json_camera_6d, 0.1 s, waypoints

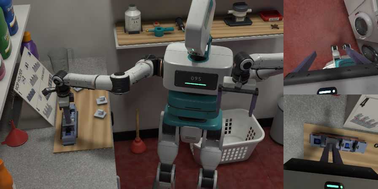R -375 130 1859, 1 79 61, -13 -60 79, 13. L 404 74 1592, 1 79 61, -98 -11 15, 128. Base. Camera 1312, -1 -79 -61
{"right": {"position": [-0.375, 0.130, 1.859], "rotation": [-0.991, 0.090, -0.100, -0.134, -0.600, 0.789], "gripper": 0.013}, "left": {"position": [0.404, 0.074, 1.592], "rotation": [-0.187, 0.598, -0.779, -0.982, -0.107, 0.154], "gripper": 0.128}, "base": [0.000, 0.000, 0.000]}

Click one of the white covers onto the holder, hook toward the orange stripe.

{"right": {"position": [-0.376, 0.133, 1.863], "rotation": [-0.991, 0.091, -0.101, -0.135, -0.600, 0.788], "gripper": 0.000}, "left": {"position": [0.404, 0.074, 1.592], "rotation": [-0.187, 0.598, -0.779, -0.982, -0.107, 0.154], "gripper": 0.128}, "base": [0.000, 0.000, 0.001]}
